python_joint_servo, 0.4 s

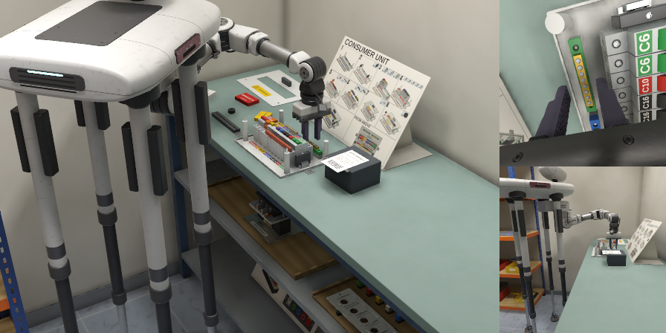R joints 2 100 92 116 82 84 14, 465 -383 53, 0 0 -100, -76 65 -1, 32. Torso joints 614. Base. Camera -1425 -893 1077, 81 31 -50, 34 -94 -3
arm.servo_j([0.027, 1.750, 1.597, 2.016, 1.427, 1.468, 0.239])
arm.gripper.move(0.032)
torso.move(0.614)
base.move(0.000, 0.000, 0.000)

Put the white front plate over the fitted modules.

arm.servo_j([-0.139, 1.773, 1.585, 1.936, 1.411, 1.522, 0.483])
arm.gripper.move(0.044)
